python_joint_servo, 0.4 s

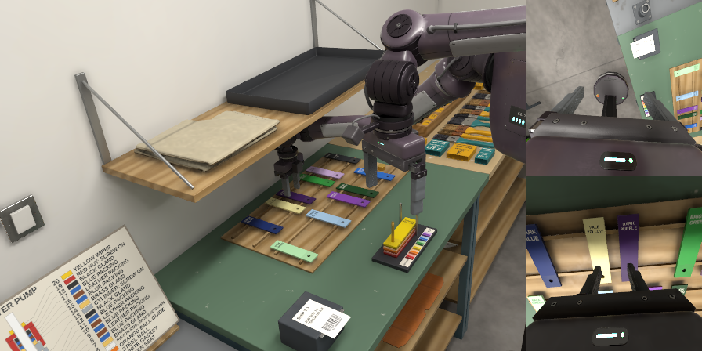R joints 20 40 53 40 -41 -82 43, 359 -711 74, 0 0 -100, -91 -42 1, 47. L joints 131 2 -116 76 -78 45 159, 514 -5 445, 0 0 -100, 0 -100 0, 110. Torso joints 866. Base. Camera 1013 586 909, -35 -81 -47, -88 45 -13
right.servo_j([0.352, 0.699, 0.921, 0.704, -0.710, -1.431, 0.755])
right.gripper.move(0.047)
left.servo_j([2.283, 0.036, -2.029, 1.320, -1.365, 0.788, 2.769])
left.gripper.move(0.110)
torso.move(0.866)
base.move(0.000, 0.000, 0.000)

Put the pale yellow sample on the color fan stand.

right.servo_j([0.348, 0.701, 0.929, 0.704, -0.714, -1.430, 0.753])
left.servo_j([2.287, 0.037, -2.021, 1.331, -1.367, 0.785, 2.779])
base.move(0.031, 0.015, 0.000)
